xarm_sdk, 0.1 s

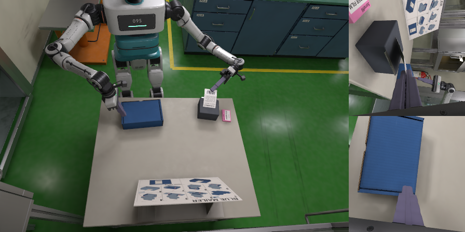R 573 -145 922, 15 25 -96, 99 -9 13, 0. L 488 398 921, 53 -83 -20, 25 -8 97, 0. Base. Camera 1160 -85 1885, -47 19 -86, 22 97 9
right.set_servo_cartesian([572.9, -145.0, 922.3, 172.0, -15.2, 87.2])
right.set_gripper_position(0)
left.set_servo_cartesian([488.1, 398.3, 920.7, 101.9, 9.2, 34.5])
left.set_gripper_position(1)
base.move(0.0, 0.0, 0.0)

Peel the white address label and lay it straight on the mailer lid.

right.set_servo_cartesian([572.8, -144.9, 922.4, 172.0, -15.2, 87.2])
left.set_servo_cartesian([483.7, 360.9, 940.6, 101.4, 9.2, 35.9])
left.set_gripper_position(0)
base.move(0.1, 0.1, 0.0)
